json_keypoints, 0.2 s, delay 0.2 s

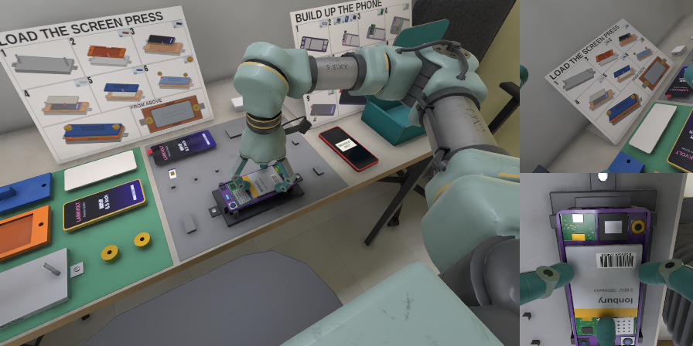R 407 -202 853, -1 0 -100, -86 52 1, 61, tips 0 -40 142, 34 19 142, -32 18 141. L 503 277 1047, 75 -66 -6, -66 -75 -1, 142, tips 0 82 147, 71 -41 147, -71 -41 147. Base. Head -27 49. Camera 94 -34 1283, 58 -30 -76, -45 -89 0
{"right": {"points": [407.3, -202.2, 973.2, 441.4, -222.8, 852.9, 371.9, -180.6, 853.5], "thumb": [0.0, -39.7, 142.0], "index": [34.2, 19.3, 142.0], "middle": [-32.0, 18.4, 141.4]}, "left": {"points": [413.2, 356.1, 1053.8, 449.3, 216.1, 1045.9, 556.7, 337.5, 1047.2], "thumb": [0.0, 82.0, 146.6], "index": [71.1, -41.0, 146.5], "middle": [-71.1, -41.0, 146.5]}, "base": [0.0, 0.0, 0.000], "head": [-0.471, 0.855]}

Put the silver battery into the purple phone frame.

{"right": {"points": [407.1, -202.1, 973.3, 444.7, -224.8, 853.0, 368.3, -178.5, 853.6], "thumb": [0.0, -44.3, 146.6], "index": [37.7, 21.4, 146.6], "middle": [-36.0, 21.1, 146.4]}, "left": {"points": [413.2, 356.0, 1053.8, 449.3, 216.0, 1045.9, 556.7, 337.4, 1047.3]}, "base": [0.0, -0.2, 0.000]}
